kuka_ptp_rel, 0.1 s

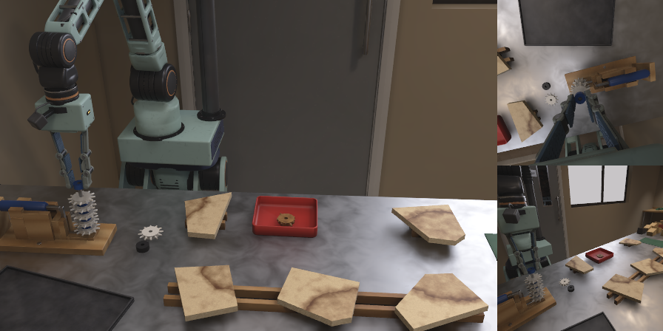R joints 6 13 1 102 0 64 -8, 477 -42 170, 1 0 -100, 5 -100 0, 24. Torso joints 301. Camera 1420 468 743, -87 -13 -48, -14 99 -2

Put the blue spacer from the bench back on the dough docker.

PTP_REL {A1 0.13, A2 0.08, A3 -0.06, A4 0.01, A5 0.03, A6 -0.08, A7 -0.20}
GRIP(0.0)
